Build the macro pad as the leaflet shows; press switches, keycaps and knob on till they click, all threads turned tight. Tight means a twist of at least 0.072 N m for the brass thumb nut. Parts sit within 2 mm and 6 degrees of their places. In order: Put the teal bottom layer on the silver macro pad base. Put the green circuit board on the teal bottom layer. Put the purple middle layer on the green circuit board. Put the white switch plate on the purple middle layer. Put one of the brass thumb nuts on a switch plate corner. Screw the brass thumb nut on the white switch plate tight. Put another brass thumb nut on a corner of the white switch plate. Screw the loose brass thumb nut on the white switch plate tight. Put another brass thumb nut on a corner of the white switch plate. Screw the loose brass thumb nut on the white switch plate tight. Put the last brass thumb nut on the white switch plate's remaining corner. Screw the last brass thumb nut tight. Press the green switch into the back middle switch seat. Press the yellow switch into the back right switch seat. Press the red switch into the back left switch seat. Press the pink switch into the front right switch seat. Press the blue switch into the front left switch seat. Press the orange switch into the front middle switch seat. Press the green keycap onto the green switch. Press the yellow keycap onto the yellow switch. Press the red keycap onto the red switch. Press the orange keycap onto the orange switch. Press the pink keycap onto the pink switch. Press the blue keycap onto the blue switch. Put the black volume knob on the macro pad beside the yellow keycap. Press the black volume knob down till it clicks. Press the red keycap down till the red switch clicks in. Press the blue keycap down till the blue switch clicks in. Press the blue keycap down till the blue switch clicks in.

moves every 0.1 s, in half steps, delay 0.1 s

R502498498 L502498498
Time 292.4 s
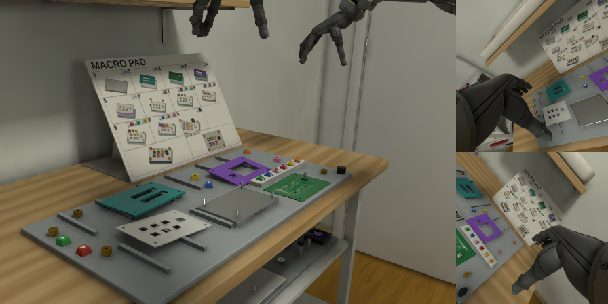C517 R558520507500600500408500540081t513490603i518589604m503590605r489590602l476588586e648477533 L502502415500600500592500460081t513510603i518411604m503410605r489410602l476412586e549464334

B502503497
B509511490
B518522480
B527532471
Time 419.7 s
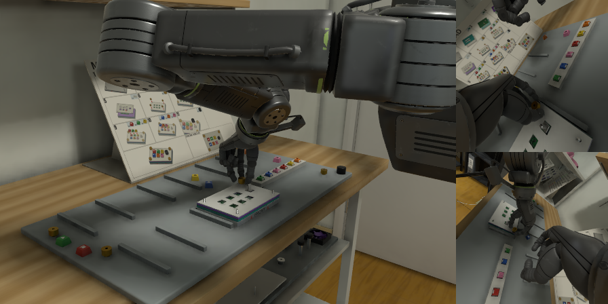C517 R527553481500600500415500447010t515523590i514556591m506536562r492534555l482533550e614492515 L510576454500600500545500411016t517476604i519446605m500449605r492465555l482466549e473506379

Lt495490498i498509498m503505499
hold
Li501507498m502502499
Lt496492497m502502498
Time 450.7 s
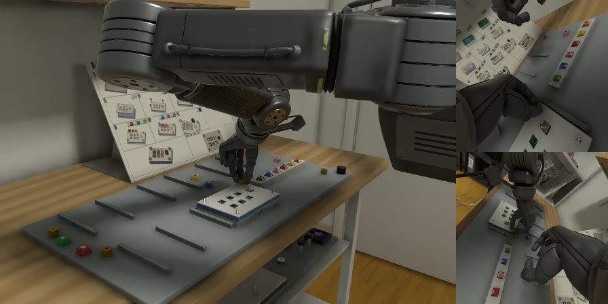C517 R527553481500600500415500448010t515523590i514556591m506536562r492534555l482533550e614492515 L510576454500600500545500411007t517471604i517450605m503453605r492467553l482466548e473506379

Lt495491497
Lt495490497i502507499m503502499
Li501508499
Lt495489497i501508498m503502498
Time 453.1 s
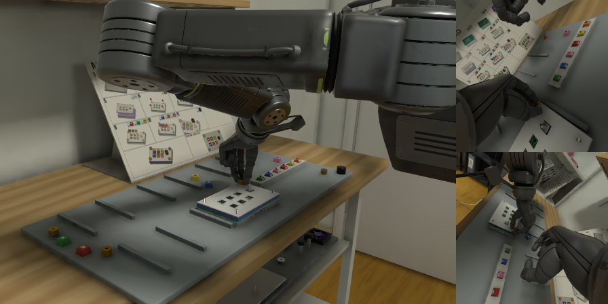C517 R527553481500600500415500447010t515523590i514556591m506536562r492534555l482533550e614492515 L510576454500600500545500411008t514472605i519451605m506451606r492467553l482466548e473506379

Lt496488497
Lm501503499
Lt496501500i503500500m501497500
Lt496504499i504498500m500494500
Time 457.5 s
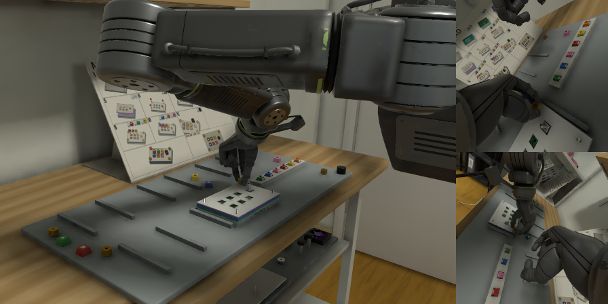C517 R527553481500600500415500447010t515523590i514556591m506536562r492534555l482533550e614492515 L510576454500600500545500411011t509473604i524454605m510447606r492467553l482466548e473506379

Lt504503500i499495500m494499500
Lt509501500i495493500m492504500
Lt511499500i493493500m492506500
Lt508497500i494496500m496506500
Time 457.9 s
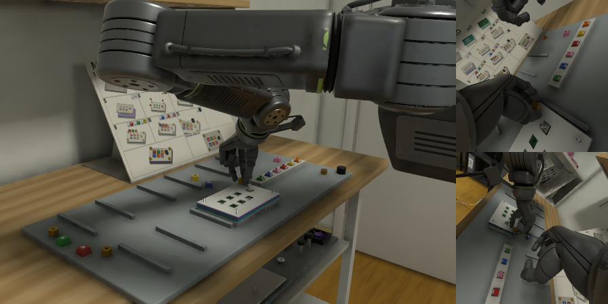C517 R527553481500600500415500448010t515523590i514556591m506536562r492534555l482533550e614492515 L510576454500600500545500411017t513476605i523448605m503446606r492467553l482466548e473506379

Lt503493499i496502499m500506499
Lt498489498i497507499m503507498
Lt496488497i498509498m504507498
Lt494492498i499508498m503503499
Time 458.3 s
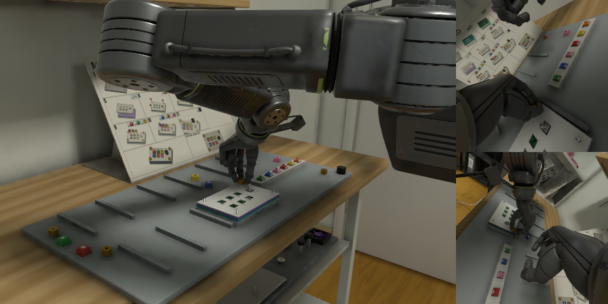C517 R527553481500600500415500447010t515523590i514556591m506536562r492534555l482533550e614492515 L510576454500600500545500411007t518471604i517449605m502453605r492467553l482466548e473506379

hold
Lt494492498i501507499m501502499
Lt494491497i502508498m502502498
Li502508498
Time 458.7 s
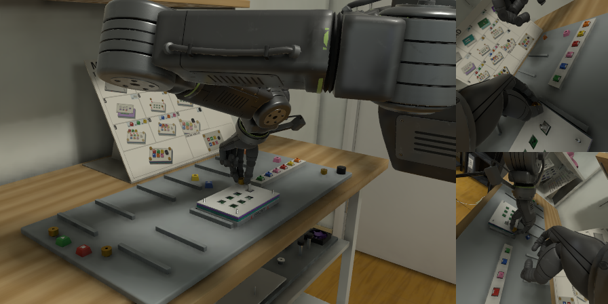C517 R527553481500600500415500448010t515523590i514556591m506536562r492534555l482533550e614492515 L510576454500600500545500411008t517471605i517450605m504452606r492467553l482466548e473506379

Lt493490497i502509498m503502498
hold
Lt493489497i500508498m502503499
Li499508498
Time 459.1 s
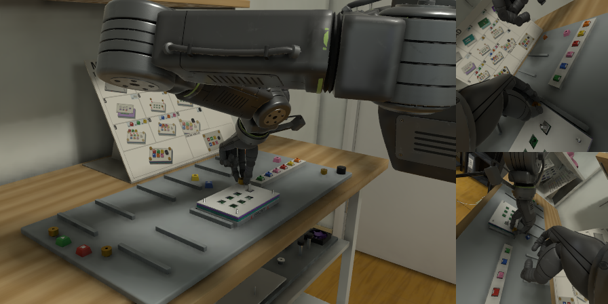C517 R527553481500600500415500447010t515523590i514556591m506536562r492534555l482533550e614492515 L510576454500600500545500411007t516471605i521453605m507450605r492467553l482466548e473506379

Lt495492498i500504499m501502499
Lt493499499i503501500m501498500
Lt491504499i504498500m501494500
Lm500494500
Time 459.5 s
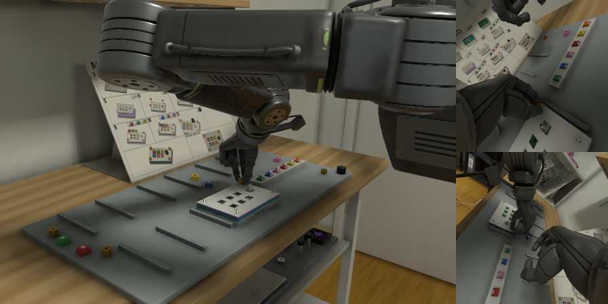C517 R527553481500600500415500447010t515523590i514556591m506536562r492534555l482533550e614492515 L510576454500600500545500411008t515472605i524455605m509448606r492467553l482466548e473506379

Lt496503499i502496500m498497500
Lt503502500i499496500m496500500
Lt505502500i498495500m495502500
Lt499500500i500501500m501500500
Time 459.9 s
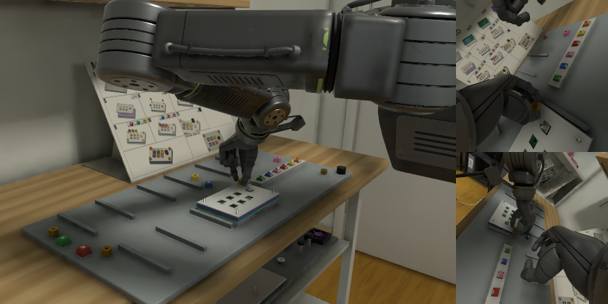C517 R527553481500600500415500447010t515523590i514556591m506536562r492534555l482533550e614492515 L510576454500600500545500411016t510476604i525451605m506444606r492467553l482466548e473506379

Lt500501500i498497500m501499500
Lt501501500i496495500m500499499r500500502l500501502
Lt503501500i496494500
Lt502497500i497502500m499503500
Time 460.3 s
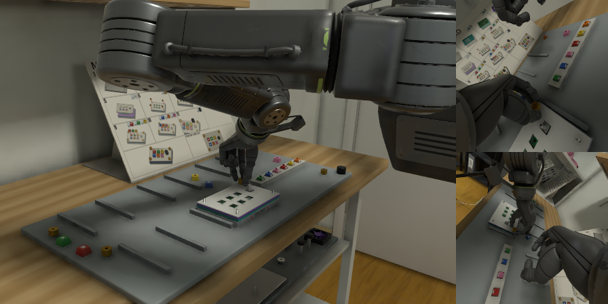C517 R527553481500600500415500447010t515523590i514556591m506536562r492534555l482533550e614492515 L510576454500600500545500411019t511477604i522447605m506444605r492467554l482467549e473506379

Lt501494500m500505500l501500501
Li499505500
Lt500495500i499505500m500505500
Lt500501500i500505500m500505500
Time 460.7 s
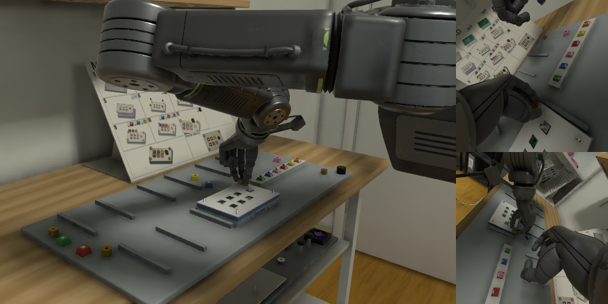C517 R527553481500600500415500447010t515523590i514556591m506536562r492534555l482533550e614492515 L510576454500600500545500411012t512473605i520450605m505449605r492467555l482467550e473506379

Lt500501500i499500500m500505500
Lt501494498i499502499m500501499
Lt501488497i499503498m500502498r500500498l500500498
Lt501490498i500503499m500501499
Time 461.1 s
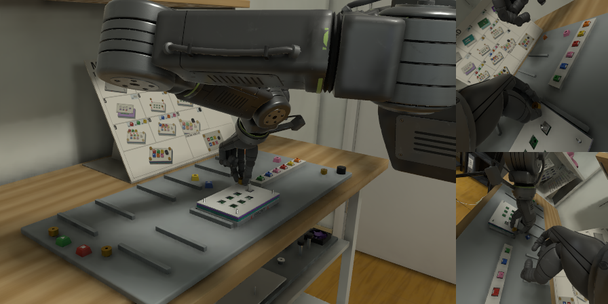C517 R527553481500600500415500447010t515523590i514556591m506536562r492534555l482533550e614492515 L510576454500600500545500411011t512474605i520451605m506451606r492467555l482467550e473506379

Lt501492498m500502499r500500497
Ll500500498
Li499504499m499503498r500500498
hold
Lr500499498l500499498
hold
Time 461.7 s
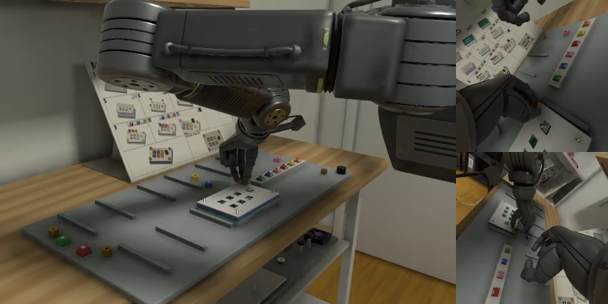C517 R527553481500600500415500447010t515523590i514556591m506536562r492534555l482533550e614492515 L510576454500600500545500411009t512472605i520451605m505450605r492466551l482466546e473506379

hold
hold
Lr500499499l500500499
Lt502492498
Lr500499498
hold
Ll500499499
Lt501491497
Li499504498
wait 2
Lm500503499r500499499
hold
Lt501494498i500503499r500500501l500500501
Lt500503500i503497500m498497500r500501502
Lt500505500i503496500m497496500r500501503l500501502
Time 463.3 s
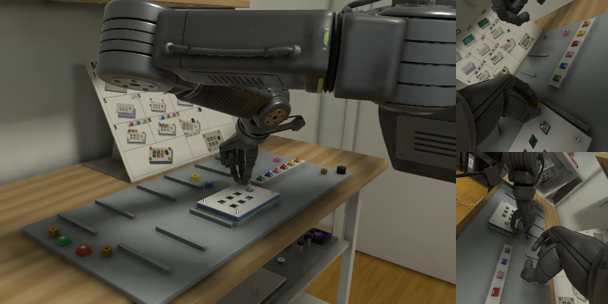C517 R527553481500600500415500447010t515523590i514556591m506536562r492534555l482533550e614492515 L510576454500600500545500411009t512472604i520451605m505450605r492464548l482465544e473506379

Lt501504500i502496500m496497500
Lt503502500i499497500m497500500r500500502l500500502
Li498498500m497502500
Lt503499500i497499500m499503500r500500502
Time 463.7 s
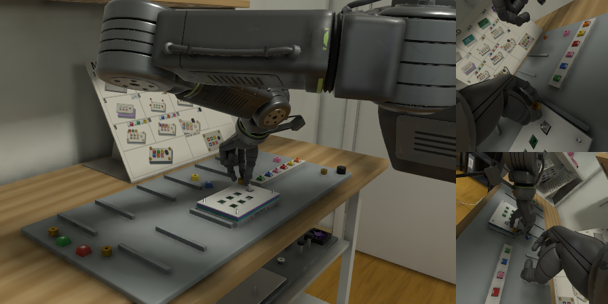C517 R527553481500600500415500447010t515523590i514556591m506536562r492534555l482533550e614492515 L510576454500600500545500411017t513476604i523447605m501447605r492465551l481466546e473506379

Lt501496500i498502500m500503500l501500501
Lt500490499i497506499m503506499
Lt499487497i497509498m504507498
Lt497489497i498508498m503505498
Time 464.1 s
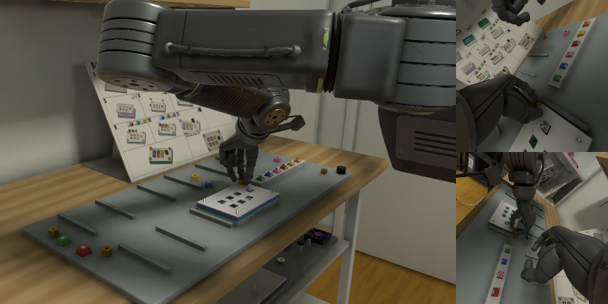C517 R527553481500600500415500447010t515523590i514556591m506536562r492534555l482533550e614492515 L510576454500600500545500411011t515473604i519448605m501451605r492465553l482466547e473506379

Lt496490497i499507498m502503499
Li500507498m502502499
Li501508498r500501501
Lt497489497m502502498
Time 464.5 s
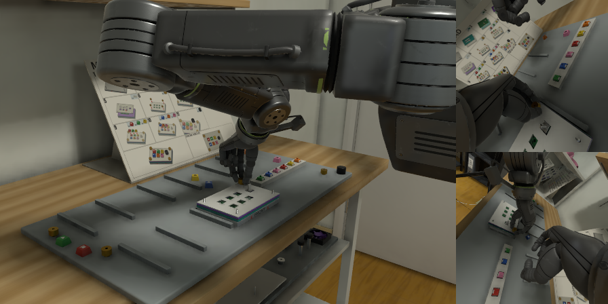C517 R527553481500600500415500448010t515523590i514556591m506536562r492534555l482533550e614492515 L510576454500600500545500411009t513472605i518450605m504452605r492465553l482466547e473506379

Li501508498m502502498l500500501
Lt497488497i500509498m502502498
Lm502502499
Lt497488497i499508498
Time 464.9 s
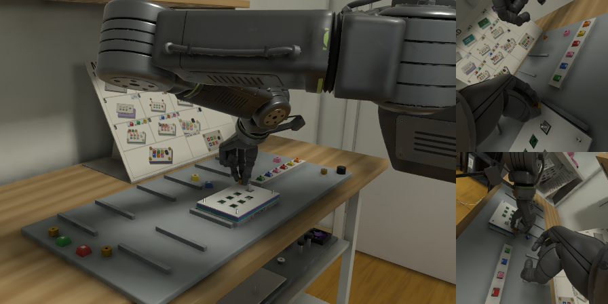C517 R527553481500600500415500447010t515523590i514556591m506536562r492534555l482533550e614492515 L509576454500600500545500411008t512472605i521452605m506451604r492466554l482466548e473506379

Lt496499499i501502499m502498500
Lt495502499i504500499m501495500
Lt495503499i504499500m500494500
Lt499503500i503497500m497496500
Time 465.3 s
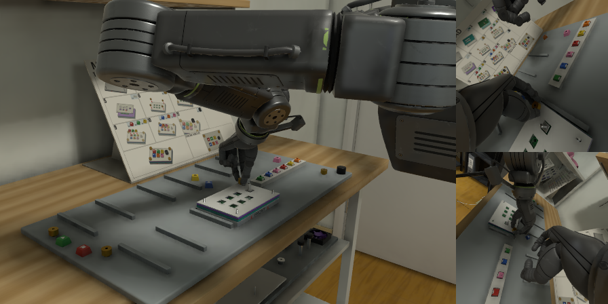C517 R527553481500600500415500447010t515523590i514556591m506536562r492534555l482533550e614492515 L510576454500600500545500411009t508473605i523454605m508448605r492466554l482466548e473506379

Lt504503500i499495500m495500500
Lt508502500i496494500m493503500
Lt508501500i494494500m493505500
Lt505498500i495498500m496505500
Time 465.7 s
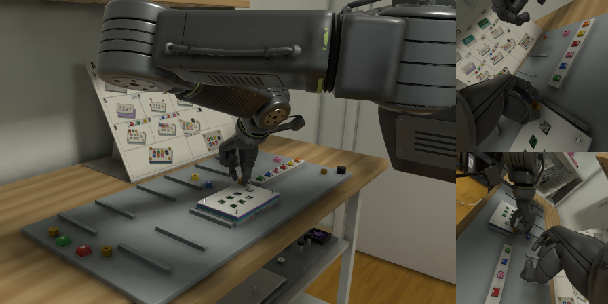C517 R527553481500600500415500448010t515523590i514556591m506536562r492534555l482533550e614492515 L510576454500600500545500411016t510476604i524449605m504446605r492466554l482466548e473506379

Lt502493499i496503499m501506499
Lt500488498i497508499m504507499
Lt499487497i498508498m504507498
Lt497490497i499507498m502503499
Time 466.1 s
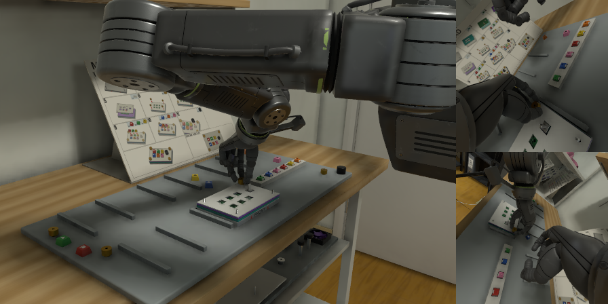C517 R527553481500600500415500447010t515523590i514556591m506536562r492534555l482533550e614492515 L510576454500600500545500411010t515473604i519449604m502452604r492466554l482466548e473506379

Lt496490497i500507498m502503499
Li500507498m502502498
Li500508498
Lt497489497i500508498m502502498
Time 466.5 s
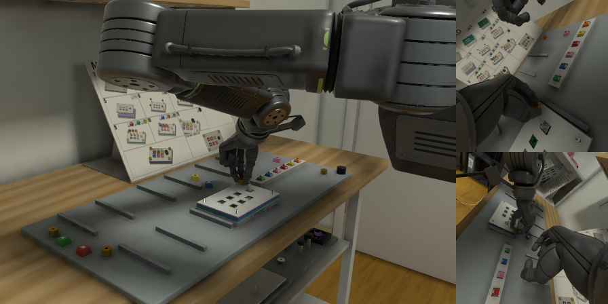C517 R527553481500600500415500448010t515523590i514556591m506536562r492534555l482533550e614492515 L510576454500600500545500411009t513472605i519450605m504452605r492466554l482466548e473506379

Lt497488497i500509498
Li500509498m502502499
Lt497488497m502503499
Li499508498
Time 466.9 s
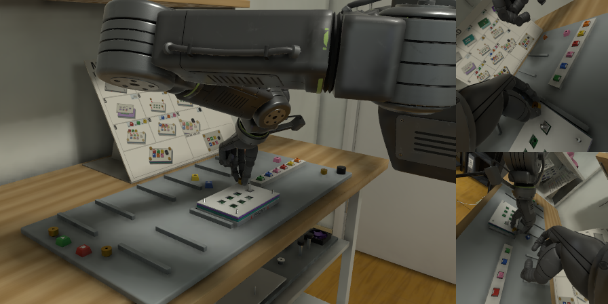C517 R527553481500600500415500447010t515523590i514556591m506536562r492534555l482533550e614492515 L509576454500600500545500411008t511472605i521452605m507450604r492466554l482466548e473506379

Lt499493498i500504499m500501499
Lt497499499i503501499m500496500
Lt495503499i504499499m499493500
Lt496504499m499495500
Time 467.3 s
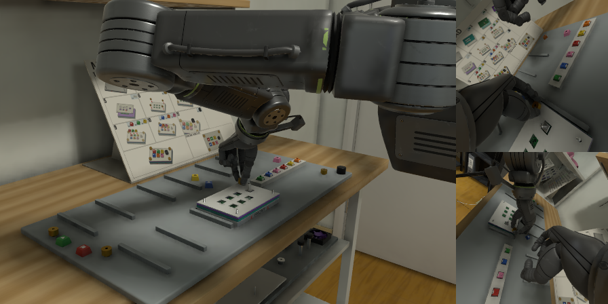C517 R526553480500600500415500447010t515523590i514556591m506536562r492534555l482533550e614492515 L509576454500600500545500411008t510472605i523454605m508449604r492466554l482466548e473506379

Lt500504500i501497500m497498500
Lt504503500i499496500m496501500
Lt505502500i498495500m495502500
Lt499500500i500500501m501500500
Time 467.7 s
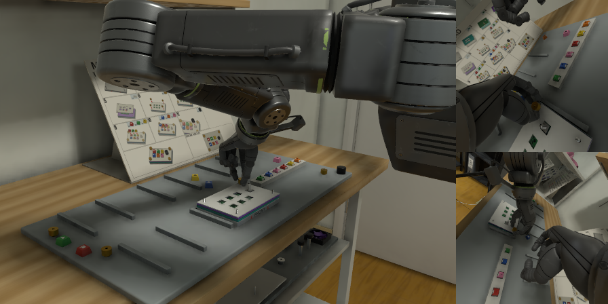C517 R527553481500600500415500448010t515523590i514556591m506536562r492534555l482533550e614492515 L510576454500600500545500411016t508476604i525451605m505445605r492466554l482466548e473506379

Lt501501500i498496501m502499500r500500501
Lt503501500i497495500r500500502l500502502
Lm500499501
Lt503494500i497506500m500504501
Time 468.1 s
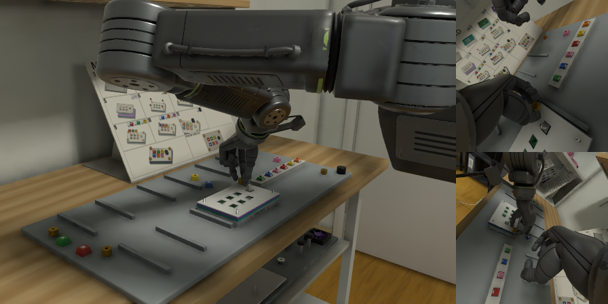C517 R527553481500600500415500447010t515523590i514556591m506536562r492534555l482533550e614492515 L510576454500600500545500411019t510477604i523447605m506444605r492466555l482466549e473506379

Lt501495500i498504500
Lt500495500i499505500m500505500
Lt500499500i499506500m500506500
Lt500501500i500505500m500506500
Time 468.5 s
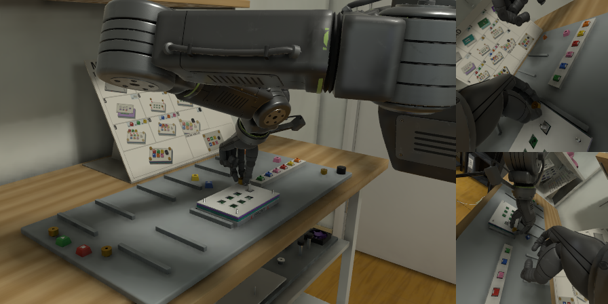C517 R527553481500600500415500447010t515523590i514556591m506536562r492534555l482533550e614492515 L510576454500600500545500411013t513474605i520449605m505448606r492466556l482468550e473506379

Lt500499500i500501500m500502500
Lt501493498i499501498m500502498r500500499
Lt501488497i499503498m499503497r500500497l501500498
Lt501489497
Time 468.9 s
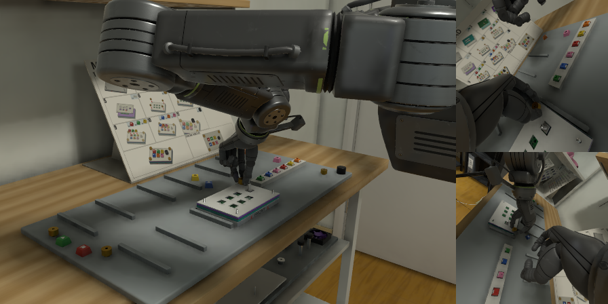C517 R527554481500600500415500447010t515523590i514556591m506536562r492534555l482533550e614492515 L510576455500600500545500411011t513474605i520451606m506451606r492466555l482468550e473506379

Li499505499m500505498
Lr500500498l501500498
Lm500505498r500500498
Lr500500498l501500498
hold
Lr500500498l500500498
